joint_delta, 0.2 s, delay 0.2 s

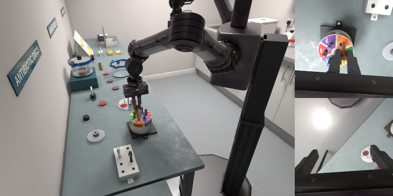R joints 147 19 -104 104 -84 53 171, 374 -39 394, 0 0 -100, 0 100 0, 110. L joints -21 125 11 116 -63 23 88, 409 373 180, 0 1 -100, 70 71 0, 12. Torso joints 790. Base. Camera -9 1006 695, 42 -74 -53, -88 -47 -4

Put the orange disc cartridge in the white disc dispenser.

R500500501500500500501500 L476511524505512500526488
